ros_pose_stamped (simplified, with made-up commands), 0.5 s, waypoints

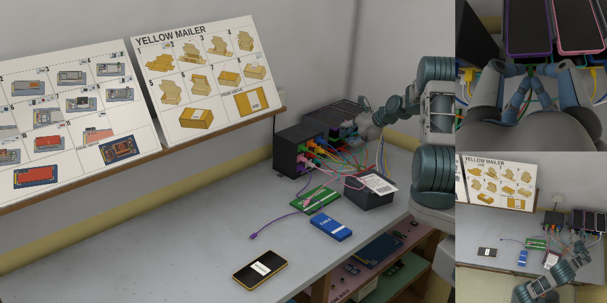R -227 -628 103, -6 -71 -70, -66 55 -50, 16, tips 0 -26 157, 26 0 157, 0 9 155, -9 0 155. Base. Camera 1098 218 854, -57 -67 -47, -76 66 -1
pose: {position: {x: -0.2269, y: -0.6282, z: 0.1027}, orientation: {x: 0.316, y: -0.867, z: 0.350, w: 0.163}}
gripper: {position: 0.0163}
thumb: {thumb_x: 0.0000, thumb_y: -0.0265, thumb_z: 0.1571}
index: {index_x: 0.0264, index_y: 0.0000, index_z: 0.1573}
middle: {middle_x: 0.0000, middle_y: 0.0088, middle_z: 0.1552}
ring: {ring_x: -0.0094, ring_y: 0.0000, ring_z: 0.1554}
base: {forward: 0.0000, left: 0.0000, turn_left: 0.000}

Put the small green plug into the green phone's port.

pose: {position: {x: -0.2256, y: -0.6388, z: 0.1033}, orientation: {x: 0.317, y: -0.864, z: 0.354, w: 0.165}}
gripper: {position: 0.0019}
index: {index_x: 0.0265, index_y: 0.0000, index_z: 0.1573}
middle: {middle_x: 0.0000, middle_y: -0.0085, middle_z: 0.1438}
ring: {ring_x: 0.0087, ring_y: 0.0000, ring_z: 0.1438}
